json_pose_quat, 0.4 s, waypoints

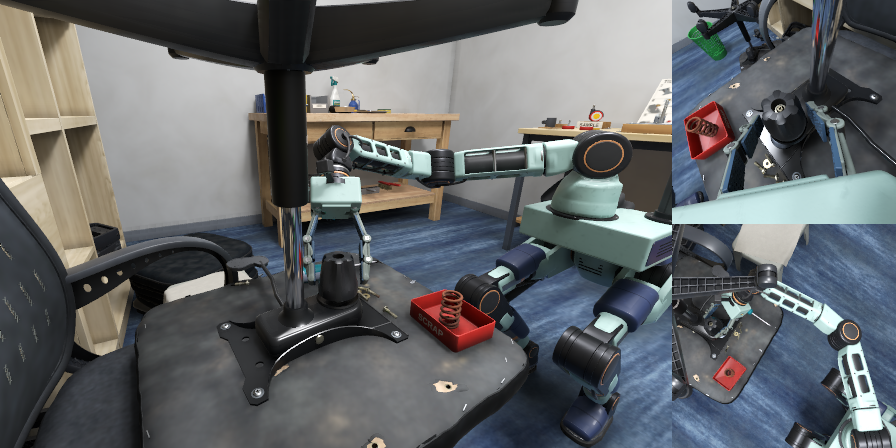R 707 -42 626, 31 66 -69, 91 -42 1, 77. Base. Camera 942 390 886, -45 -83 -33, -88 47 0
{"arm": {"position": [0.707, -0.042, 0.626], "rotation": [0.209, -0.771, -0.498, -0.337], "gripper": 0.077}, "base": [0.000, 0.000, 0.000]}

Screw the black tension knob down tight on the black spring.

{"arm": {"position": [0.706, -0.043, 0.626], "rotation": [0.207, -0.772, -0.497, -0.337], "gripper": 0.037}}
